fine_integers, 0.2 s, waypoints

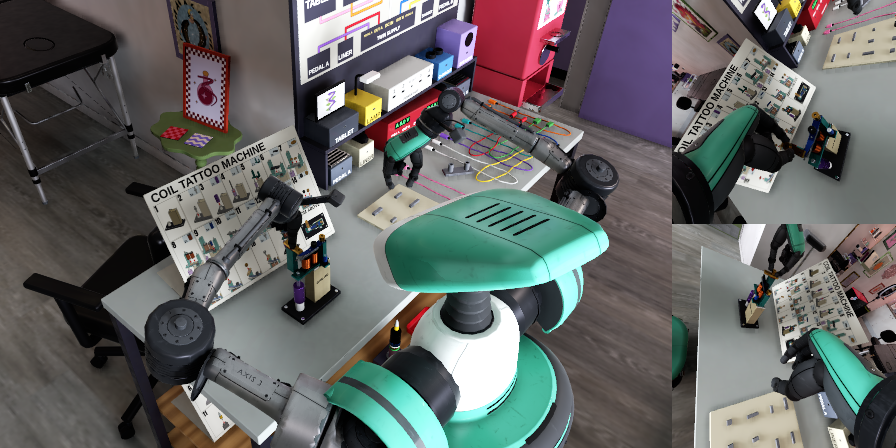R 423 -366 1121, 0 0 -100, 59 81 0, 15, tips 15 26 125, 15 68 125, 6 43 74, -10 40 66, -21 39 59. L 484 -75 1102, -1 0 -100, -74 67 0, 1, tips 15 -35 124, 16 -59 126, 7 -44 67, -9 -40 59, -21 -40 53. Base. Camera -223 566 1950, 51 -56 -65, -74 -67 0
42307,-36627,112051,-9689,-29850,-7,1452,1517,2605,12468,1475,6792,12548,619,4323,7403,-952,3998,6559,-2096,3882,5941,48438,-7473,110248,12713,-28670,-37,143,1505,-3493,12420,1564,-5902,12558,680,-4369,6666,-940,-3962,5896,-2106,-3985,5325,0,0,0

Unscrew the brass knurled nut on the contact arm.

42332,-36607,112039,-9762,-29816,-88,1447,1518,2505,12464,1468,6833,12539,589,4328,7335,-957,3988,6544,-2067,3899,5878,48476,-7468,110283,19365,-24657,-28,0,1626,-4371,12126,1689,-5120,12269,676,-4363,6500,-941,-4063,5743,-2100,-4075,5164,-1,54,3
